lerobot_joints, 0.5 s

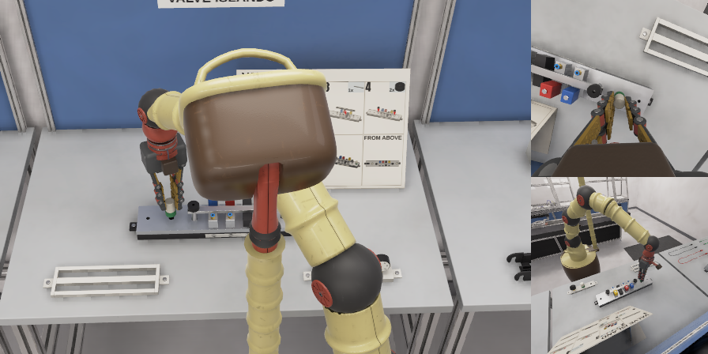R joints -32 21 23 74 0 62 -166, 584 351 95, 0 0 -100, -32 95 0, 21. Torso joints 124. Base. Camera -616 262 1386, 69 -8 -72, -10 -99 1
{"j1.pos": -32.3, "j2.pos": 21.0, "j3.pos": 23.1, "j4.pos": 74.0, "j5.pos": 0.1, "j6.pos": 61.6, "j7.pos": -166.4, "grip.pos": 16, "t1.pos": 124.1, "forward.pos": 0.0, "left.pos": 0.0, "turn_left.pos": 0.0}

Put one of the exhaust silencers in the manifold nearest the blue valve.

{"j1.pos": -32.3, "j2.pos": 21.4, "j3.pos": 23.3, "j4.pos": 73.9, "j5.pos": 0.1, "j6.pos": 61.2, "j7.pos": -166.3, "grip.pos": 11, "t1.pos": 124.0, "forward.pos": 0.2, "left.pos": 0.1, "turn_left.pos": 0.0}
